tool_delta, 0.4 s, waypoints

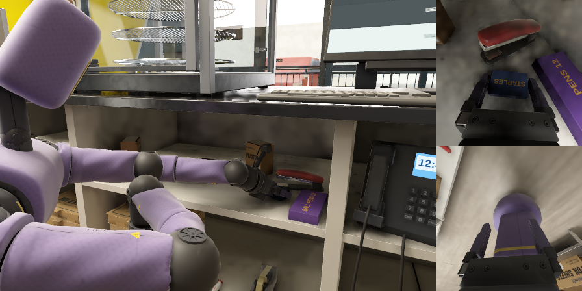R -137 392 511, 0 100 0, 33 0 -94, 68. L 168 331 797, 70 49 52, 60 0 -80, 68. Camera 959, 0 24 97, 100 1 0

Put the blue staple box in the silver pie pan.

R500500500500500500500 L500500504
